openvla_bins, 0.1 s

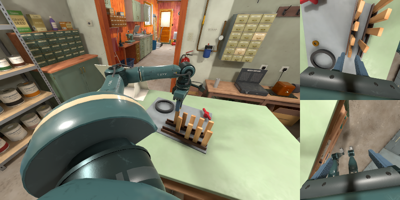R 390 299 115, 0 81 58, 46 52 -72, 110. L 157 40 597, 0 82 58, -51 50 -70, 30. Base. Head 63 35. Camera 1388, 0 -81 -58

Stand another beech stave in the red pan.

128 128 128 128 128 128 255 128 130 129 128 127 127 45 128 128 128 128 128
